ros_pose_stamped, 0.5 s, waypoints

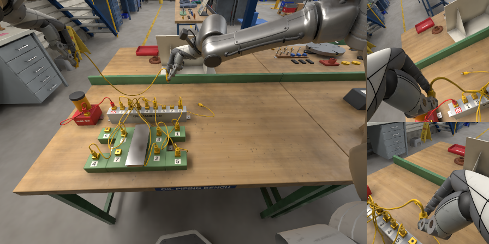R 690 -36 239, -12 50 -86, 97 23 0, 1, tips 16 38 134, 17 63 136, 7 49 68, -11 47 60. L 651 266 341, -1 -16 -99, -100 5 0, 2, tips 16 -38 134, 17 -62 136, 7 -49 68, -11 -47 60. Base. Head -9 46. Camera 136 -11 535, 69 -11 -72, -15 -99 0
right_pose: {position: {x: 0.6901, y: -0.0365, z: 0.2393}, orientation: {x: -0.598, y: -0.756, z: -0.166, w: 0.208}}
right_gripper: {position: 0.0015}
right_thumb: {thumb_x: 0.0165, thumb_y: 0.0382, thumb_z: 0.1344}
right_index: {index_x: 0.0169, index_y: 0.0625, index_z: 0.1361}
right_middle: {middle_x: 0.0071, middle_y: 0.0492, middle_z: 0.0675}
right_ring: {ring_x: -0.0108, ring_y: 0.0469, ring_z: 0.0595}
left_pose: {position: {x: 0.6514, y: 0.2662, z: 0.3405}, orientation: {x: 0.688, y: -0.721, z: 0.055, w: 0.057}}
left_gripper: {position: 0.0016}
left_thumb: {thumb_x: 0.0164, thumb_y: -0.0378, thumb_z: 0.1344}
left_index: {index_x: 0.0170, index_y: -0.0620, index_z: 0.1362}
left_middle: {middle_x: 0.0075, middle_y: -0.0492, middle_z: 0.0677}
left_ring: {ring_x: -0.0110, ring_y: -0.0467, ring_z: 0.0604}
base: {forward: 0.0000, left: 0.0000, turn_left: 0.000}
head: {pan: -0.151, tilt: 0.801}

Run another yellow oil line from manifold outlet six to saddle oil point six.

right_pose: {position: {x: 0.6921, y: -0.0354, z: 0.1766}, orientation: {x: -0.596, y: -0.758, z: -0.163, w: 0.210}}
right_gripper: {position: 0.0000}
right_thumb: {thumb_x: 0.0185, thumb_y: 0.0564, thumb_z: 0.1276}
right_index: {index_x: 0.0200, index_y: 0.0433, index_z: 0.1288}
right_middle: {middle_x: 0.0070, middle_y: 0.0485, middle_z: 0.0675}
right_ring: {ring_x: -0.0107, ring_y: 0.0469, ring_z: 0.0595}
left_pose: {position: {x: 0.6515, y: 0.2664, z: 0.3408}, orientation: {x: 0.678, y: -0.705, z: 0.145, w: 0.151}}
left_gripper: {position: 0.0000}
left_thumb: {thumb_x: 0.0185, thumb_y: -0.0574, thumb_z: 0.1273}
left_index: {index_x: 0.0200, index_y: -0.0427, index_z: 0.1281}
left_middle: {middle_x: 0.0074, middle_y: -0.0492, middle_z: 0.0678}
left_ring: {ring_x: -0.0109, ring_y: -0.0451, ring_z: 0.0611}
base: {forward: -0.0001, left: -0.0001, turn_left: 0.000}
